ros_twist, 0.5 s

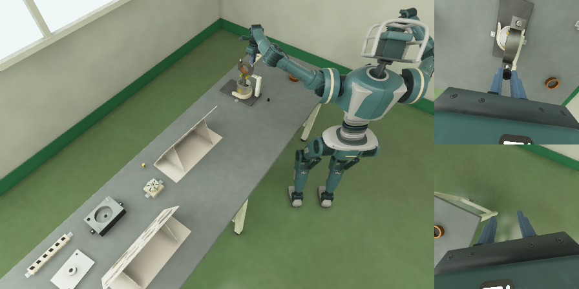R 636 -350 328, 37 1 -93, 0 -100 -1, 44. L 398 559 310, 0 -1 -100, 81 -59 1, 17. Base. Camera -1045 747 1409, 59 2 -81, 2 -100 -1

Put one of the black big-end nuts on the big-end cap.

right_twist: {linear: {x: 0.000, y: 0.000, z: 0.000}, angular: {x: 0.00, y: 0.00, z: 0.00}}
right_gripper: {position: 0.044}
left_twist: {linear: {x: 0.002, y: 0.001, z: -0.031}, angular: {x: 0.00, y: 0.00, z: 0.00}}
left_gripper: {position: 0.012}
cmd_vel: {linear: {x: 0.000, y: 0.000}, angular: {z: 0.000}}
